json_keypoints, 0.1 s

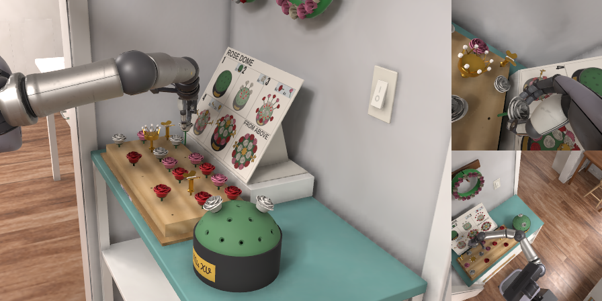R 576 82 992, 0 0 -100, 50 87 0, 36, tips 13 13 104, 20 61 105, 5 62 105, -8 35 48. Base. Camera 35 -1230 1503, 42 82 -39, 89 -45 3
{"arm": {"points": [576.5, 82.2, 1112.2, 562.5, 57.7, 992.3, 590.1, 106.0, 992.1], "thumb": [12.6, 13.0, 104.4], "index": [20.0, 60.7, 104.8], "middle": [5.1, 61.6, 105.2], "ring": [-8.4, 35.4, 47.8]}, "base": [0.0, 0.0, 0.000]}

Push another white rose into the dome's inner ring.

{"arm": {"points": [573.9, 75.7, 1138.0, 564.4, 55.3, 1018.4, 584.1, 91.0, 1017.7], "thumb": [13.6, 23.9, 103.4], "index": [19.5, 56.2, 104.0], "middle": [5.1, 56.9, 104.1], "ring": [-8.4, 35.9, 47.2]}}
